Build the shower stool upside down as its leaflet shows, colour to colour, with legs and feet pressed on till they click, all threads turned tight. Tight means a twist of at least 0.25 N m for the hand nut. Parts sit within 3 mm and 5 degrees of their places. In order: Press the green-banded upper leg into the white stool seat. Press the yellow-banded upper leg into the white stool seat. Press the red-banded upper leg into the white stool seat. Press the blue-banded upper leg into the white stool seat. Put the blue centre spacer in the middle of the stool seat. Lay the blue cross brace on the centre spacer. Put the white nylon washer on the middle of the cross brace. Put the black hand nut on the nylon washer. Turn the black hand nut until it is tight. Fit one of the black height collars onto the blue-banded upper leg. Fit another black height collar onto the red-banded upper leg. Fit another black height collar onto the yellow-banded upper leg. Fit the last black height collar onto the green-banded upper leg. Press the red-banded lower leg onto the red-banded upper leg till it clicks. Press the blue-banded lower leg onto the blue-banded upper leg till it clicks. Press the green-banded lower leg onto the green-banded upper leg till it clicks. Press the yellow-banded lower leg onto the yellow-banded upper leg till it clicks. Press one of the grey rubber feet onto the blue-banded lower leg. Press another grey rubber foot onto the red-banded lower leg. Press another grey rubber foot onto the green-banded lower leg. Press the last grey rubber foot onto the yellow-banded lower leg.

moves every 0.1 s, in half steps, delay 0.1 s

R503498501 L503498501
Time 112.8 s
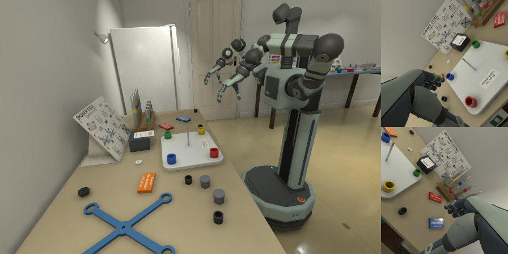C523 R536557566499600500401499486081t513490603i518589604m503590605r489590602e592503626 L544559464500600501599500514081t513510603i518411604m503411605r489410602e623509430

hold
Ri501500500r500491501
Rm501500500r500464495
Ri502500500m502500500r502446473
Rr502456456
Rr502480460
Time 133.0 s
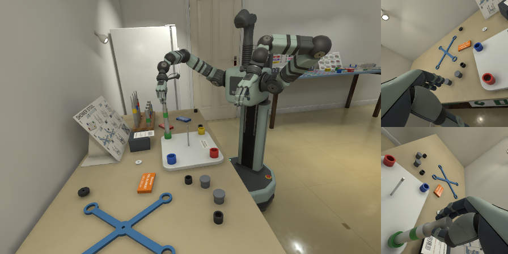C523 R461569507499600497487497401012t513527604i521551605m505553605r491536547e489515597 L557559452500600500571500570081t513510603i518411604m503411605r489410602e640509472

Ri500501500m500501500
hold
Rt500500499i500501500m500501500
Ri500501500m500501500
Rt500496500i500505500m500505500
R501496502t500491500i499509499m500508499r500499504
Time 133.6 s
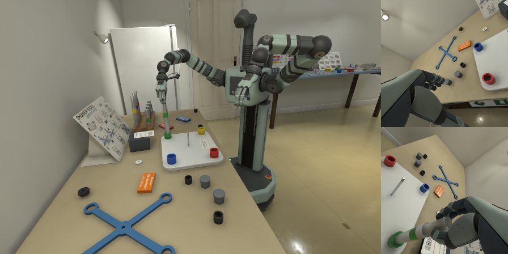C523 R460568507499600497488497401018t513524604i521554606m505555606r491536547e489515597 L557559452500600500571500570081t513510603i518411604m503411605r489410602e640509472

R502488503t500490501i499509500m500508500r500498505
R502480503t500494500m500505500r500498506
R503466501r500499504
R501454502500502500500r500499503
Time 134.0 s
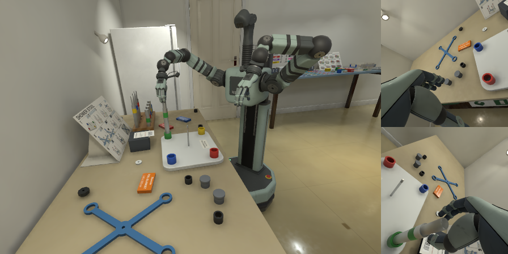C523 R460566507499600497488497401035t513515604i520563605m505563605r491534553e490514597 L557559452500600500571500570081t513510603i518411604m503411605r489410602e640509472

R493446507500504500500r500500502
R479448516500508500500
R453462534500518500500
R426480551500528500500e496504508
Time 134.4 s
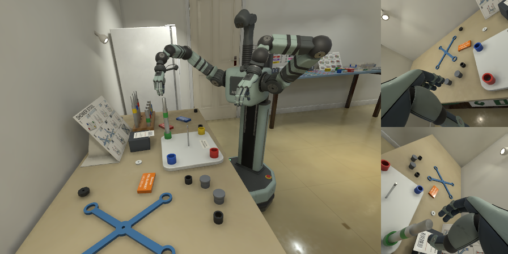C523 R458555509499600497484497401036t513515604i520563605m505563605r491534555e493510596 L557559452499600500571500570081t513510603i518411604m503411605r489410602e640509472

R412492563502534499500e491510508
R409496565502536499500
R411498561503536501500
R409496562503536501500
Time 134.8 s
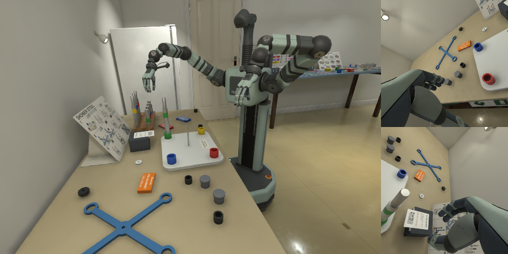C523 R439554521500600497461498408036t513515604i520563605m505563605r491534555e492511598 L556559452500600500571500570081t513510603i518411604m503411605r489410602e640509472

R412496563503536501500
R412496563501534502500
R409498562501536502500
R411498561502536499500
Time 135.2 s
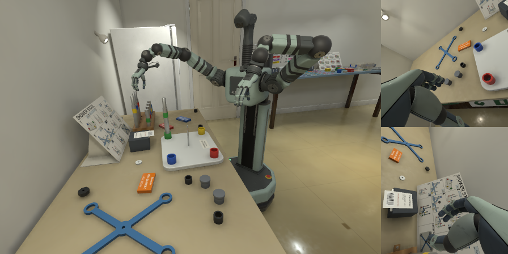C523 R420553534500600499439499421036t513515604i520563605m505563605r491534555e491513595 L557559452500600500571500570081t513510603i518411604m503411605r489410602e640509472

R418508557502532499500
R429518549501528502500e478562445
R454530535501518502500
R480534518501510502500
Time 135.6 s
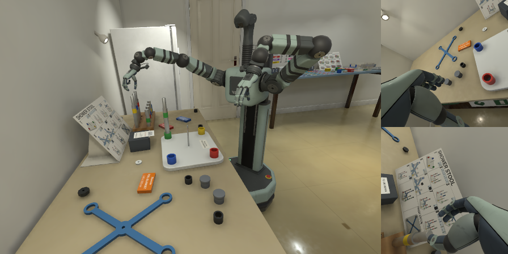C523 R404556545500600500423500437036t513515604i520563605m505563605r491534555e487522584 L557559452500600500571500570081t513510603i518411604m503411605r489410602e640509472

R497522507
R504508502
hold
hold
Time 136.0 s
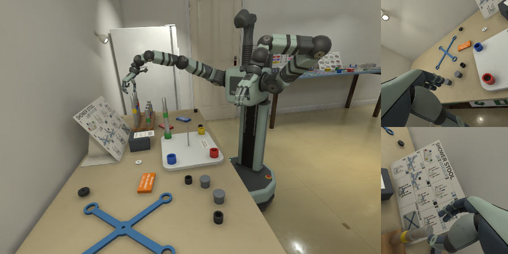C523 R402560546500600500421500438036t513515604i520563605m505563605r491534555e486525584 L557559452500600500571500570081t513510603i518411604m503411605r489410602e641509472

hold
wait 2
R506500501
hold
hold
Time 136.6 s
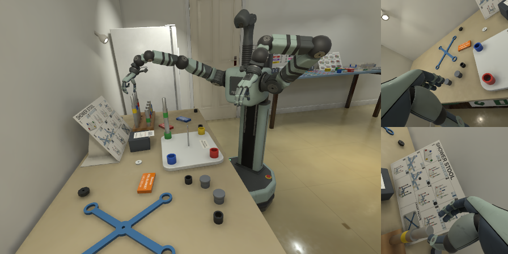C523 R402560546500600500421500438036t513515604i520563605m505563605r491534555e486525585 L557559452500600500571500570081t513510603i518411604m503411605r489410602e640509472

hold
R504516507
R506532508
R504544507
